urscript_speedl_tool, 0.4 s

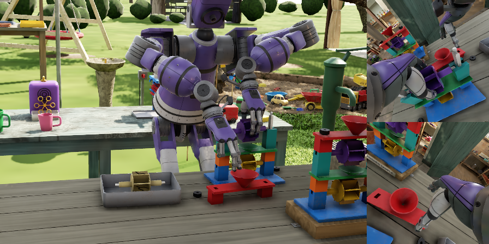R 156 523 1542, 9 100 4, 38 0 -92, 96, tips 15 -13 123, 24 106 124, 6 106 125, -10 40 66. L 243 478 1753, -6 100 -2, -35 0 93, 55, tips 15 -13 124, 23 -86 125, 6 -79 124, -10 -43 56. Base. Camera 665, 1 25 97, 100 -4 0

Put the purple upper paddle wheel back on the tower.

speedl(in_tool([0.000, 0.000, 0.000, 0.00, 0.00, 0.00]), a=5) # right
rq_move(0) # right
set_thumb([0.000, 0.000, 0.000]) # right
set_index([0.000, 0.000, 0.000]) # right
set_middle([0.000, 0.000, 0.000]) # right
set_ring([0.000, 0.000, 0.000]) # right
speedl(in_tool([0.000, 0.000, 0.006, 0.00, 0.02, -0.01]), a=5) # left
rq_move(148) # left
set_thumb([0.000, 0.000, 0.000]) # left
set_index([0.000, 0.000, 0.000]) # left
set_middle([0.000, 0.000, 0.000]) # left
set_ring([0.000, 0.000, 0.000]) # left
set_base([0.000, 0.000, 0.000])
